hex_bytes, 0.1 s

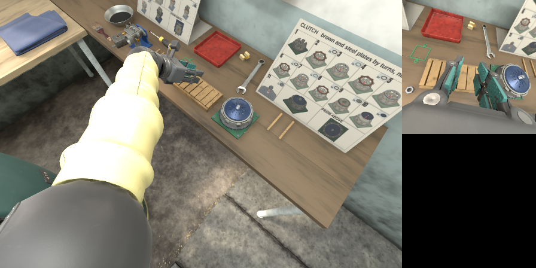R -39 546 508, 57 68 46, 64 -1 -77, 33. Base. Camera 691, -2 91 42, 100 2 0

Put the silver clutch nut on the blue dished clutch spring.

7996E77E283580A7ECB3E800800800
